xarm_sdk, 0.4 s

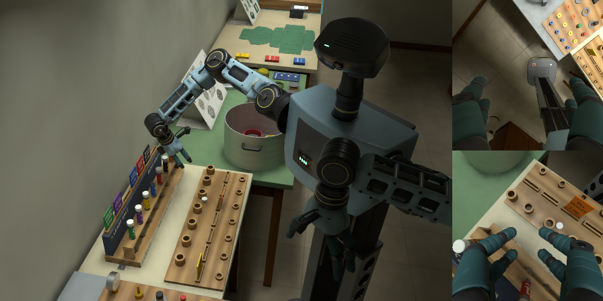R 195 -584 184, -46 -1 -89, 12 99 -7, 30, tips 19 -23 131, 19 23 131, -19 23 131, -19 -23 131. L 350 216 526, 0 0 -100, 0 -100 0, 112, tips 19 66 131, 19 -66 131, -19 -66 131, -19 66 131. Base. Camera 853 563 1189, -49 -64 -59, -81 59 2
right.set_servo_cartesian([194.5, -584.2, 183.7, -175.3, -27.2, 171.1])
right.set_gripper_position(228)
right.move_thumb(18.7, -22.9, 131.3)
right.move_index(18.6, 23.2, 130.9)
right.move_middle(-18.6, 23.1, 131.1)
right.move_ring(-18.6, -23.3, 131.2)
left.set_servo_cartesian([349.6, 216.0, 526.0, -180.0, 0.1, 0.1])
left.set_gripper_position(850)
left.move_thumb(18.6, 66.1, 131.0)
left.move_index(18.6, -66.1, 131.0)
left.move_middle(-18.6, -66.1, 131.0)
left.move_ring(-18.6, 66.1, 131.0)
base.move(0.0, 0.0, 0.0)

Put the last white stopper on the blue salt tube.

right.set_servo_cartesian([177.3, -547.0, 157.9, -175.5, -34.0, 189.7])
right.set_gripper_position(226)
right.move_thumb(18.7, -22.6, 131.3)
right.move_index(18.6, 23.3, 130.9)
right.move_middle(-18.6, 23.0, 131.2)
right.move_ring(-18.6, -23.2, 131.3)
left.set_servo_cartesian([349.9, 215.6, 525.9, -180.0, 0.1, 0.1])
base.move(-0.1, -0.1, 0.0)
